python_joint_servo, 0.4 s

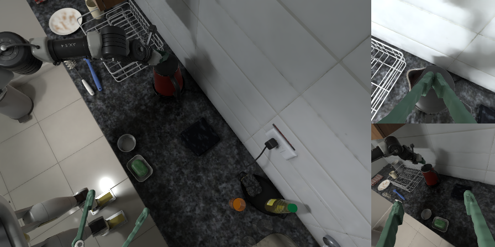R joints 115 56 -43 142 -78 1 -29, 466 -162 543, 61 59 -52, 61 -78 -17, 124. L joints 117 15 -109 47 -58 -12 -41, 866 305 277, 59 18 -79, 29 -96 0, 0. Torso joints 535. Camera 620 -230 1132, 17 25 -95, 83 -55 0
right.servo_j([2.010, 0.969, -0.758, 2.475, -1.359, 0.023, -0.510])
right.gripper.move(0.124)
left.servo_j([2.034, 0.269, -1.899, 0.814, -1.020, -0.209, -0.715])
left.gripper.move(0.000)
torso.move(0.535)

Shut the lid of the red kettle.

right.servo_j([2.007, 0.964, -0.763, 2.467, -1.360, 0.018, -0.517])
left.servo_j([1.981, 0.268, -1.910, 0.787, -0.965, -0.219, -0.733])
